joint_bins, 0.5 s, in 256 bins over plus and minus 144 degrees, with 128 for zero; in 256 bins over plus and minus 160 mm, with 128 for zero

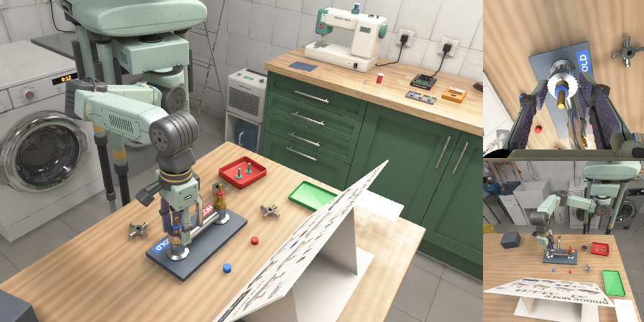R joints 65 111 -86 78 -71 98 102, 752 -232 86, 1 -1 -100, -100 -5 -1, 47. Torso joints 600. Base. Camera 1291 -498 681, -65 52 -56, 59 80 6

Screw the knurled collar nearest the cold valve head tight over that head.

128 125 132 129 124 131 75 100 128 128 128 128
